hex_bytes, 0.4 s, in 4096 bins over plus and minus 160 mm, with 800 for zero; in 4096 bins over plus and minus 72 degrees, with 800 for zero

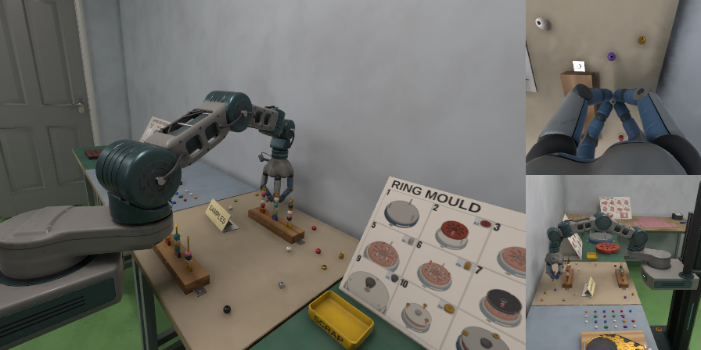R 74 377 887, 0 100 0, 100 0 -5, 11, tips 0 -15 157, 15 0 158, 0 15 158, -15 0 158. Base. Camera 442, 2 31 95, 100 -7 0

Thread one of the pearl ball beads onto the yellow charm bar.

6707213D97F880368BFFF800800800800800800800800800800800800800800800
